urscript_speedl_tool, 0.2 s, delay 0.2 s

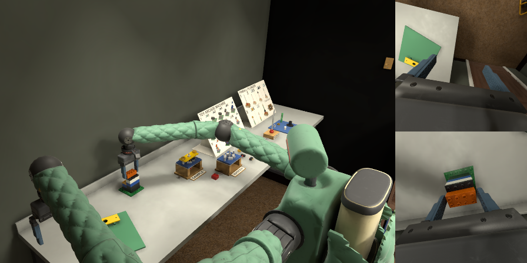R -332 902 1403, 0 100 0, -59 0 -81, 72. L -410 692 754, 0 100 0, -64 0 -77, 110. Base. Camera 1009, 1 43 90, 100 -2 0

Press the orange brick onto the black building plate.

speedl(in_tool([0.002, 0.000, -0.031, 0.00, 0.00, 0.00]), a=5) # right
rq_move(87) # right
speedl(in_tool([0.000, 0.000, 0.000, 0.00, 0.00, 0.00]), a=5) # left
rq_move(0) # left
set_base([0.000, 0.000, 0.00])
